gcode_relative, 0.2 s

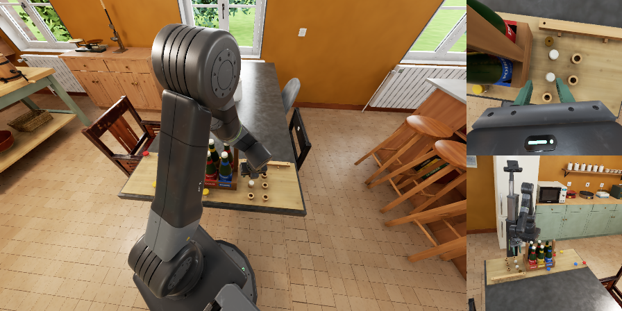R 109 -445 137, 24 -21 -95, -67 -75 -1, 48. Base. Head -49 48. Camera -119 -62 763, 44 -50 -74, -75 -66 0

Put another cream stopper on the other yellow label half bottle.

G91 G1 X-5.5 Y-11.9 Z-33.7 A-0.8 B-0.3 C1.2 S48.1
